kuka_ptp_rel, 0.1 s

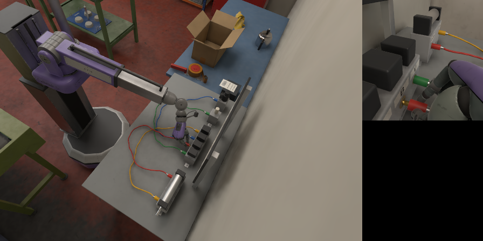R joints -5 80 235 -48 -66 128, 858 -65 57, 53 -7 -84, -12 -99 1, 0, tips 15 39 121, 16 64 122, 7 32 70, -8 28 64, -17 31 57. Torso joints 701. Base. Camera 927 -569 1126, -13 50 -86, 91 40 10

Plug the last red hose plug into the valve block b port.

PTP_REL {A1 0.03, A2 0.03, A3 1.2, A4 0.03, A5 -0.10, A6 0.28}
SET_thumb({thumb_x 0.0, thumb_y 1.2, thumb_z -1.0})
SET_index({index_x 0.3, index_y -1.5, index_z -1.0})
